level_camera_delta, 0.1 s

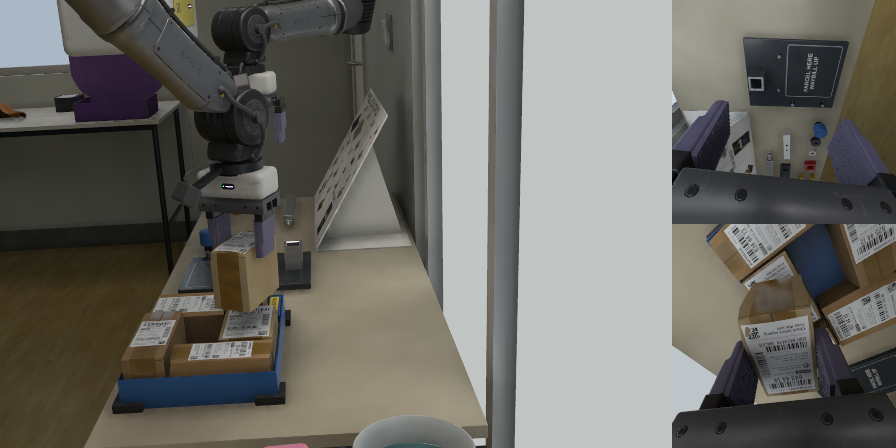R -141 321 984, 0 100 0, -93 0 36, 54. L -157 227 1278, 0 100 -3, -99 0 12, 94. Base. Camera 496, -1 29 96, 100 5 0

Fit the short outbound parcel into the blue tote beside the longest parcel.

R473502496500483500496
